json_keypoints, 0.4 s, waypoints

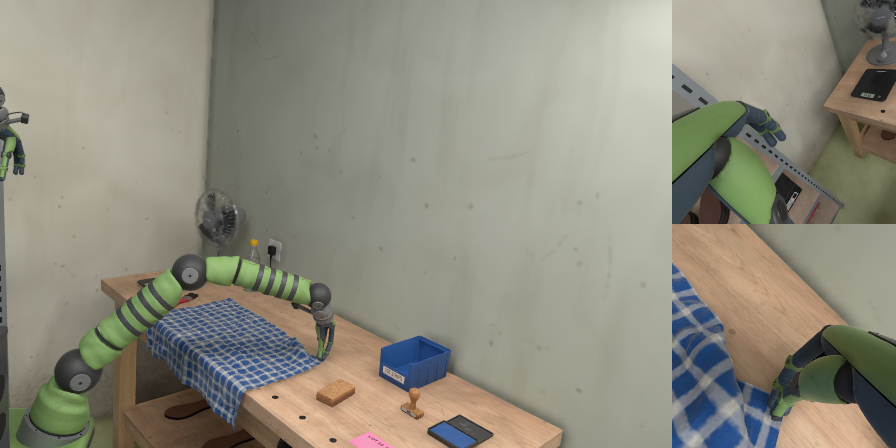R 183 -930 16, -5 5 -100, 80 -60 -7, 0, tips 14 37 145, 23 43 144, 6 43 144. L 360 20 508, 0 0 -100, -100 0 0, 118, tips 15 27 141, 23 -110 144, 6 -110 144. Camera -1447 -578 816, 95 -21 -21, -19 -98 10
{"right": {"points": [188.7, -935.6, 135.9, 174.6, -924.0, 16.9, 190.5, -936.1, 15.5], "thumb": [14.2, 36.8, 145.3], "index": [22.9, 43.3, 143.6], "middle": [5.6, 43.2, 143.6]}, "left": {"points": [360.5, 19.7, 628.2, 291.3, 19.7, 508.3, 429.4, 19.8, 508.1], "thumb": [15.1, 27.5, 140.9], "index": [23.1, -110.2, 143.8], "middle": [6.1, -110.3, 143.7]}}

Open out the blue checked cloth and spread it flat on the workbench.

{"right": {"points": [166.0, -966.7, 133.9, 156.3, -951.2, 14.8, 167.6, -967.6, 13.4], "thumb": [16.2, 55.8, 143.3], "index": [19.9, 31.2, 137.9], "middle": [5.4, 36.1, 140.6]}, "left": {"points": [360.5, 19.7, 628.3, 291.3, 19.7, 508.4, 429.4, 19.8, 508.2]}}
